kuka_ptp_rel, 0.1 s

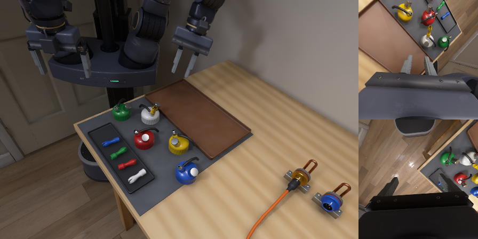R joints -24 35 19 80 -26 81 48, 446 8 171, 0 0 -100, 0 100 0, 110. L joints 16 -5 -6 110 3 58 -33, 379 330 156, 29 -27 -92, -15 -96 24, 32. Torso joints 461. Camera 986 300 545, -71 5 -70, -1 100 8

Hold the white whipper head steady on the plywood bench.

L: PTP_REL {A1 0.30, A2 1.50, A3 -1.61, A4 3.52, A5 8.00, A6 -4.91, A7 -9.76}
L: GRIP(32.0)
